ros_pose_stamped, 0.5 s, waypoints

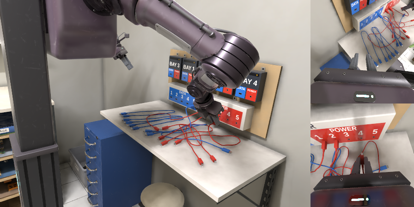R 544 -187 93, 61 0 -79, 0 -100 0, 11. L 450 358 240, 44 -43 -79, -71 -71 0, 23. Base. Camera -198 -738 453, 58 75 -31, 80 -59 5
right_pose: {position: {x: 0.5439, y: -0.1873, z: 0.0930}, orientation: {x: 0.946, y: 0.001, z: 0.325, w: 0.001}}
right_gripper: {position: 0.0109}
left_pose: {position: {x: 0.4496, y: 0.3577, z: 0.2403}, orientation: {x: 0.874, y: -0.361, z: 0.301, w: 0.124}}
left_gripper: {position: 0.0228}
base: {forward: 0.0000, left: 0.0000, turn_left: 0.000}

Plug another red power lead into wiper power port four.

right_pose: {position: {x: 0.5928, y: -0.1883, z: 0.0930}, orientation: {x: 0.948, y: 0.001, z: 0.318, w: 0.001}}
right_gripper: {position: 0.0000}
left_pose: {position: {x: 0.4506, y: 0.3580, z: 0.2398}, orientation: {x: 0.874, y: -0.361, z: 0.300, w: 0.124}}
base: {forward: 0.0001, left: 0.0000, turn_left: 0.000}
